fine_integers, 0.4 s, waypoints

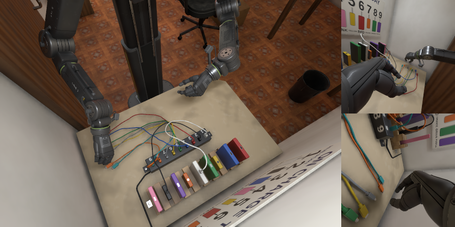R 416 -469 58, 7 -58 -81, 100 3 6, 8, tips 13 25 104, 13 54 105, 5 36 62, -8 34 55, -18 33 50. L 377 -85 170, -57 -62 -54, -70 71 -8, 12, tips 13 -22 105, 13 -57 105, 6 -37 62, -9 -34 56, -18 -33 50. Base. Camera 671 -340 759, -35 25 -90, 57 82 1
41580,-46928,5806,18336,18455,-5244,824,1300,2452,10407,1298,5437,10523,507,3635,6228,-804,3405,5542,-1788,3262,4985,37740,-8485,17007,7815,-20516,5319,1210,1264,-2211,10480,1274,-5706,10514,553,-3657,6223,-855,-3367,5558,-1818,-3273,4987,0,0,0

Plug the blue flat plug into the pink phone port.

32247,-45401,2549,16334,17965,-7205,835,1303,2459,10407,1282,5463,10526,472,3653,6203,-810,3422,5494,-1770,3256,4980,37711,-8534,16696,7653,-20640,5462,1078,1273,-2208,10479,1266,-5708,10511,550,-3658,6231,-859,-3364,5548,-1798,-3272,4998,7,-7,-4
